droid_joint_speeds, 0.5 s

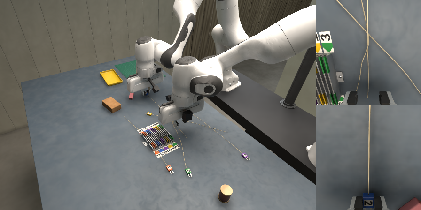R joints -2 19 7 123 -4 38 -90, 627 -310 25, 0 0 -100, 99 14 0, 15. L joints 22 30 13 102 -8 49 -50, 606 -5 49, -1 0 -100, -100 -2 1, 32. Camera 997 544 642, -37 -71 -60, -89 46 0

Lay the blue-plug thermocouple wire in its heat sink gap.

[-0.19, 0.00, -0.06, 0.00, 0.03, 0.00, -0.26, 1.00, 0.19, 0.27, 0.01, -0.44, -0.05, 0.18, 0.18, 0.60]
